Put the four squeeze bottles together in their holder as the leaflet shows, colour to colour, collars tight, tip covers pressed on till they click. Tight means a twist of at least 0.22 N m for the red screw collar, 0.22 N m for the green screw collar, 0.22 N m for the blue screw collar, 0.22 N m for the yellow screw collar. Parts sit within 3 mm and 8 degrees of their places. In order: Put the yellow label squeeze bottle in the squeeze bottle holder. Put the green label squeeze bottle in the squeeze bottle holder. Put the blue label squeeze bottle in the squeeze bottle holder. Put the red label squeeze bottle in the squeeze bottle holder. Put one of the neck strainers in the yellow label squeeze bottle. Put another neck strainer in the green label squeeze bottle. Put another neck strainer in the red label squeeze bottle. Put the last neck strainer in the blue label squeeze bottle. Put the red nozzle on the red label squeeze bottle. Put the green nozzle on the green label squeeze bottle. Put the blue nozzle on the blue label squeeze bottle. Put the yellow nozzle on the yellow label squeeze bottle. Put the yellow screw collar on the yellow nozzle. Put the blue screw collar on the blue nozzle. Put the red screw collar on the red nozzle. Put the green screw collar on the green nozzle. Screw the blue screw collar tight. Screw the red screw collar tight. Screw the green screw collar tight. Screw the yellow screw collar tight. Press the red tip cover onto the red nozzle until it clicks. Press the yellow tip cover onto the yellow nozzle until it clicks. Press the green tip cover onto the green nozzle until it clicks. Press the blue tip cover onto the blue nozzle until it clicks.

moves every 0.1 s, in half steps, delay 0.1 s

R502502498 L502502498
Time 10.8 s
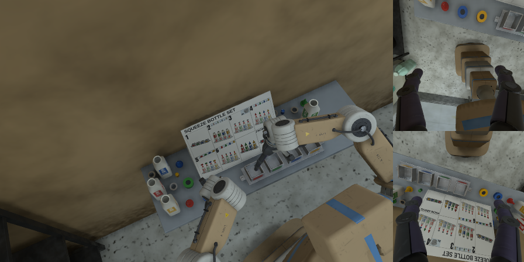C563 R532798367500600500420500439126t500426646i500574647e585728361 L482792318500600500580500561126t500575646i500426647e472722265

R502496498 L502496498
R502484498e500484498 L502484498e502482500
R502470498e500466498 L502470498e502466500
R502456498e500454496 L502456498e504454500
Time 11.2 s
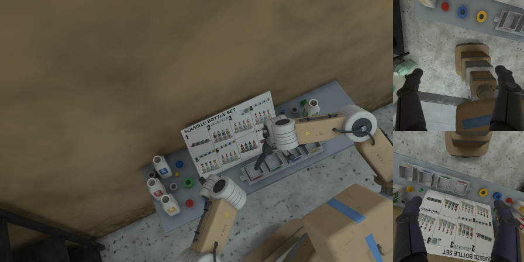C563 R532795367500600500420500439126t500426646i500574647e585727361 L482789318500600500580500561126t500575646i500426647e472721265

R502448498e499452490 L502448498e508450501
R502448498e499452492 L502448498e508450501
R502454498e499454494 L502454498e504454500
R502456498e498456496 L502456498e504456500
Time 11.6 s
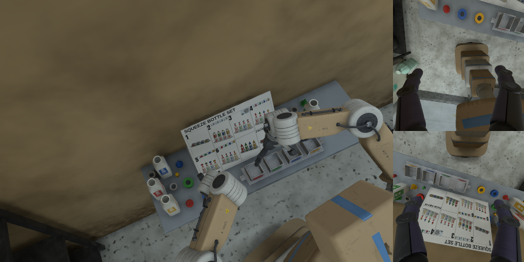C563 R532783367500600500420500439126t500426646i500574647e585715360 L482777318500600500579500561126t500575646i500426647e473708265

R502458498e498458498 L502458498e504456500
R502460498e500458498 L502458498e502456500
R502462498e500458498 L502462498e500458502
R502466498e500460502 L502468498e498460502
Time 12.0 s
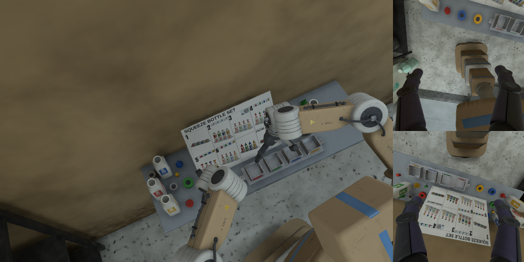C563 R532776367500600500420500439126t500426646i500574647e585708359 L482769318500600500580500561126t500575646i500426647e474702265

R502480498e499472506 L502480498e496472502
hold
hold
hold
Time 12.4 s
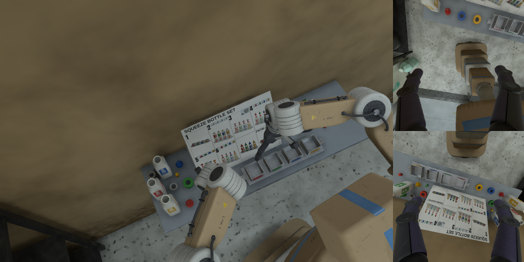C563 R531772367500600500420500439126t500426646i500574647e585702360 L482766318500600500580500561126t500575646i500426647e473696265

hold
hold
B502498498
B508493492
B516486483
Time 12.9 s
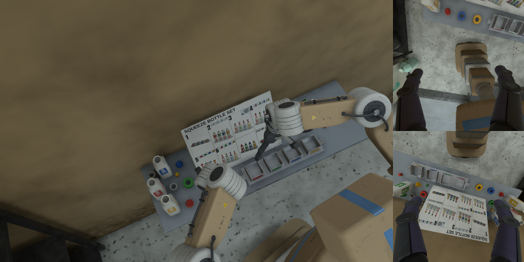C563 R532772367500600500420500440126t500426646i500574647e585702360 L482765318500600500580500561126t500575646i500426647e473696265

B524478474
B531471466
B535466461
B538464458
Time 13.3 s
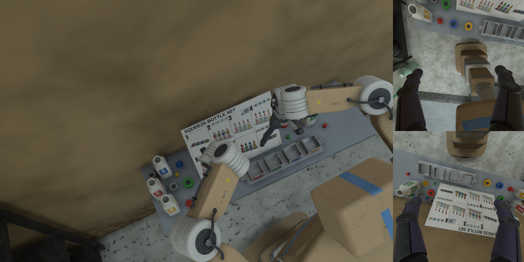C563 R539772382500600500416500445126t500426646i500574647e592702372 L486766337500600500584500555126t500575646i500426647e474696285

B538464458
B535467461
R503500494 B532470465
B526476472
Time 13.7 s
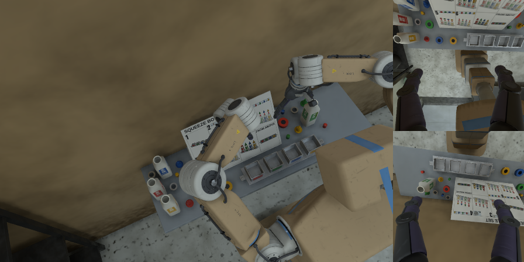C563 R555772407500600500411500455126t500426646i500574647e607702390 L497766368500600500589500545126t500575646i500426647e479696317

B519483480
B510491490
hold
L499502494
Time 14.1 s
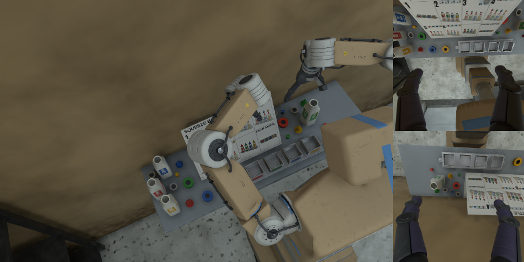C563 R565772419500600499408500461126t500426646i500574647e615702399 L504765384500600499592500539126t500575646i500426647e482696334

hold
hold
hold
hold
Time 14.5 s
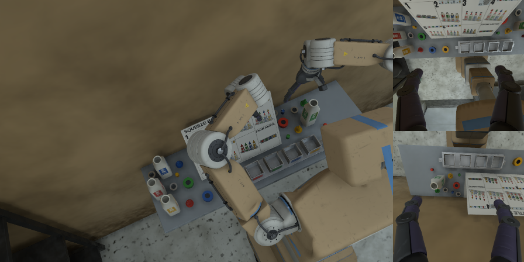C563 R565772419500600500408500461126t500426646i500574647e615702399 L504766383500600500592500539126t500575646i500426647e482696334

R526508500e529492509 L483514488502492498500t500498500i500502500e481502486
R552516503e561484517 L464528477502484496500t500488500i500512500e459506468
R580522505e589480520 L443540465505474494500t500488500i500512500e440510447
R602528507e605476515 L428550455507462491500t500489500i500511500e430516430
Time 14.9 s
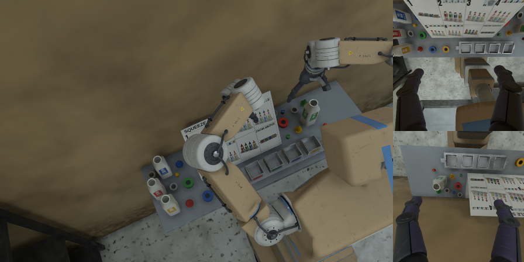C563 R569773419500600500408500461126t500426646i500574647e621701401 L500768381501600501590499544124t500571646i500430647e478697331

R612532508e609484512 L420556451507454489500t500493500i500511500e420532425
R612532506e605498511 L418558451505450486500t500494500i500511500e420550427
R614532508e601510511 L418560451503446484500t500495500i500511500e424562427
R614532508 L416560450504442482500t500495500i500511500e431568422
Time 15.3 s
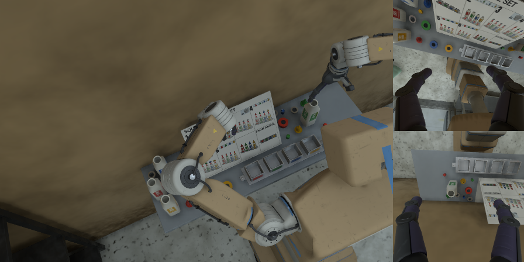C563 R591779421500600500408500461126t500426646i500574647e643698404 L485779373508599506572490569096t500558646i500445647e462703316

R604530507 L418558451504442482500t500493500i500511500e441576422
R590528506 L416558450502440480500t500492500i500511500
R568522504 L414560450498440480500t500492500i500511500
R548514502 L416560450498440478500t500492500i500505500
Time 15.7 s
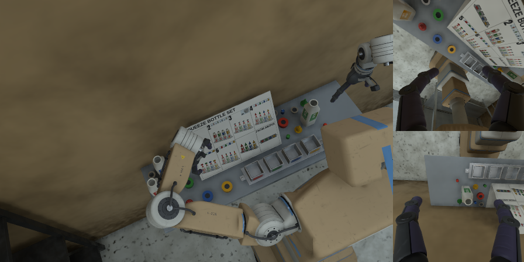C563 R612786423499600500408499461126t500426646i500574647e663702405 L467791363519597514535480592076t500550646i500458647e449719299

R526508502 L418560451496442478500t500492500i500505500
R510504499 L414560450494440475500t500492500
L416560452492444477500t500500499i500502500
L416560452492448477500t500495499i500511498
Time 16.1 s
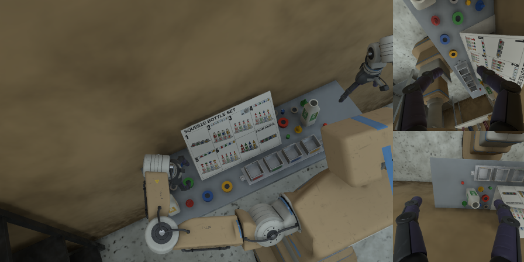C563 R619787424500600500408500461126t500426646i500574647e668704404 L450803353529593522489481598059t500540646i500464647e445734287

L418560453492452477500t500495500i500501500
L418560453492454477500t500493500i500508499
L429558460492462481500t500498500i500496500
L441554467493470485500e494522546
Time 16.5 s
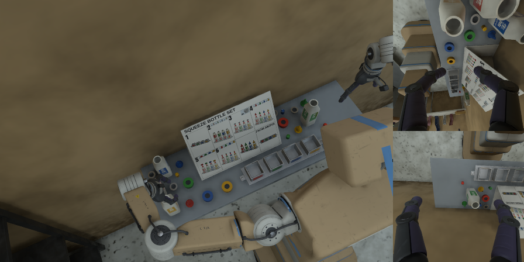C563 R618787424500600500408500461126t500426646i500574647e668704404 L433816343537589528453492588049t500535646i500470646e444740286

L460546478497480492500e495528538
L477536488498488496500t500499500i500501500e498524526
L492520495498494500500t500496500i500507500
Lt500500501i500500501
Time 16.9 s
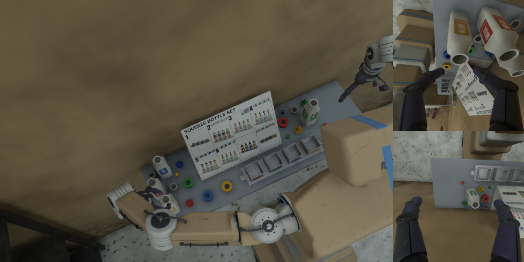C563 R618787424500600500408500461126t500426646i500574647e668704404 L423826338540586531439500579051t500535646i500467646e443745294

Lt500496499i500505499
Lt500501500i500497500
Lt500499500
hold
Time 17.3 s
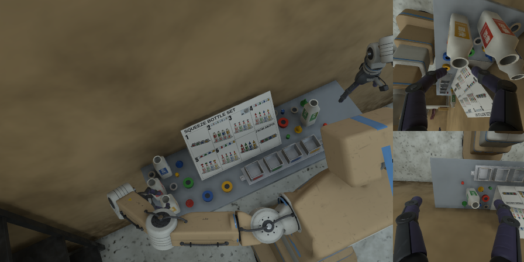C563 R618787424500600500408500461126t500426646i500574647e668704404 L423826338539587531438500579045t500532646i500471646e443745294

hold
hold
Lt500501500
R504502498
R506502499 L504502500
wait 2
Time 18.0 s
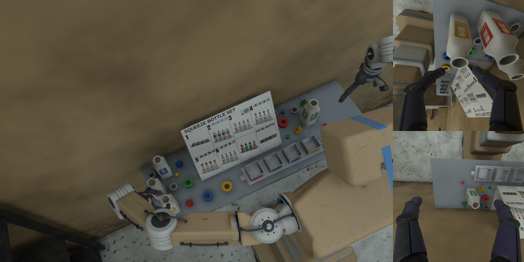C563 R619787424500600500408500461126t500426646i500574647e668704404 L423826338539587531438500579048t500533646i500468646e443745294

hold
L504510502
L507520507
L505530507
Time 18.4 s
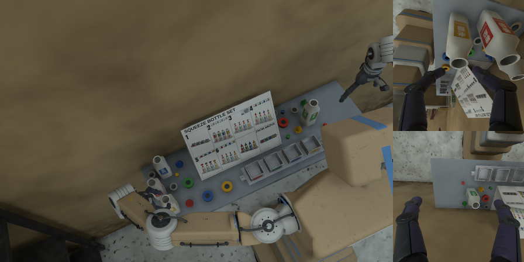C563 R619787424500600500408500461126t500426646i500574647e668704404 L424828339539587531438500579048t500533646i500468646e443746294

L502532502
L500528500
L502520498
hold
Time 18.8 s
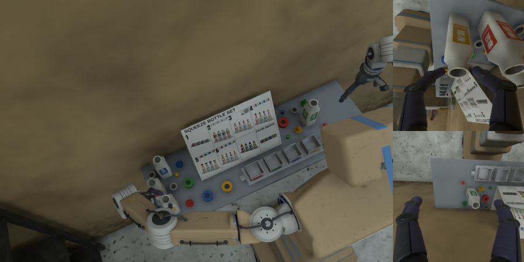C563 R619787424500600500408500461126t500426646i500574647e668704404 L424834340539587531438500579048t500533646i500468646e443748295

hold
hold
Lt500495500i500505500
hold
Lt500495500
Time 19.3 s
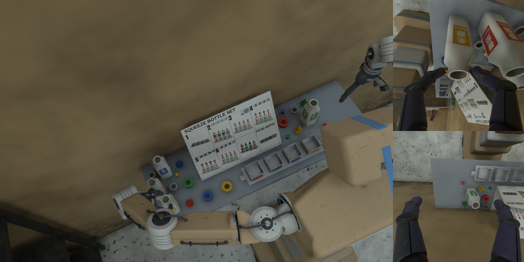C563 R619787424500600500408500461126t500426646i500574647e668704404 L424834339539587531438500579047t500532646i500469646e443749295

Lt500495500i500504500
Lt500495500i500504500
Lt500495500i500504500
Lt500499500i500501500
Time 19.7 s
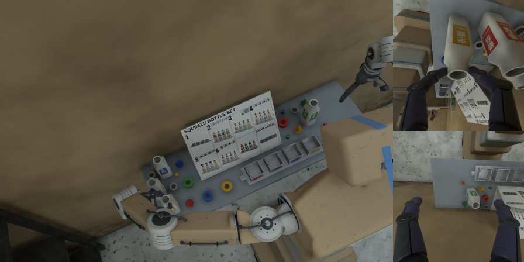C563 R619787424500600500408500461126t500426646i500574647e668704404 L424834339539587531438500579035t500525646i500474646e443749295

Lt500491497i500513496
Lt500483494i500525491
Lt500477490i500533485
Lt500478491i500532486
Lt500477491i500533486
Lt500478491
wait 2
L506480501
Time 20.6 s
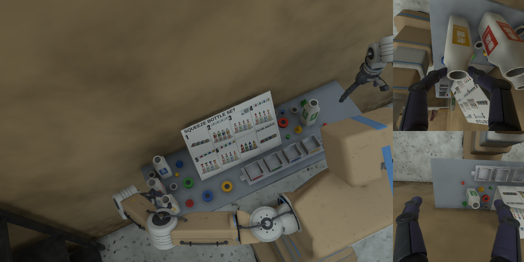C563 R619787424500600500408500461126t500426646i500574647e668704404 L424834339539587531438500579030t500523645i500476646e443749295

L514456501
R502502498 L534434505
L555426509500500498500
L577426515
